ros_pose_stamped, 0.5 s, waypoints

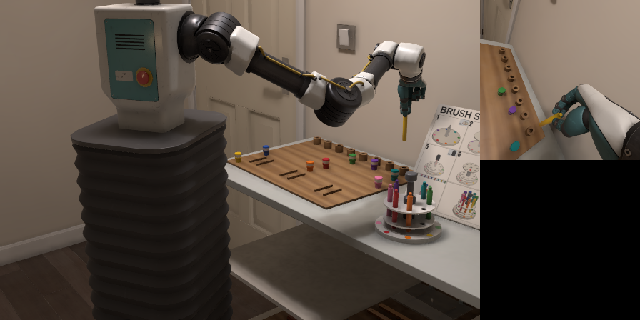R 525 -555 216, 11 1 -99, 99 8 11, 5, tips 15 36 124, 24 54 126, 7 56 125, -10 40 60, -21 40 54. Base. Camera -1338 -858 691, 86 40 -32, 41 -91 -3
pose: {position: {x: 0.5252, y: -0.5549, z: 0.2157}, orientation: {x: 0.676, y: 0.735, z: 0.038, w: 0.037}}
gripper: {position: 0.0047}
thumb: {thumb_x: 0.0145, thumb_y: 0.0355, thumb_z: 0.1242}
index: {index_x: 0.0239, index_y: 0.0543, index_z: 0.1257}
middle: {middle_x: 0.0066, middle_y: 0.0562, middle_z: 0.1251}
ring: {ring_x: -0.0097, ring_y: 0.0398, ring_z: 0.0601}
little: {little_x: -0.0207, little_y: 0.0397, little_z: 0.0542}
base: {forward: 0.0000, left: 0.0000, turn_left: 0.000}

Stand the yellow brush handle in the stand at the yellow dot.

pose: {position: {x: 0.5082, y: -0.5293, z: 0.2759}, orientation: {x: 0.654, y: 0.754, z: 0.040, w: 0.035}}
gripper: {position: 0.0000}
thumb: {thumb_x: 0.0165, thumb_y: 0.0470, thumb_z: 0.1209}
index: {index_x: 0.0224, index_y: 0.0479, index_z: 0.1237}
middle: {middle_x: 0.0059, middle_y: 0.0508, middle_z: 0.1230}
ring: {ring_x: -0.0097, ring_y: 0.0407, ring_z: 0.0573}
little: {little_x: -0.0209, little_y: 0.0402, little_z: 0.0518}
